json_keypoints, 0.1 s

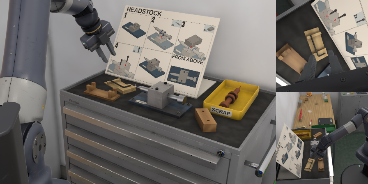R 606 -233 133, 28 -41 -87, 44 -75 49, 30. Base. Camera -567 -170 526, 90 -13 -42, -14 -99 2
{"arm": {"points": [571.9, -183.9, 237.7, 594.6, -214.4, 121.2, 616.4, -251.8, 145.8]}, "base": [0.0, 0.0, 0.000]}

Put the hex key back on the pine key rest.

{"arm": {"points": [571.9, -182.0, 251.2, 588.8, -202.9, 128.5, 621.5, -259.2, 165.4]}}
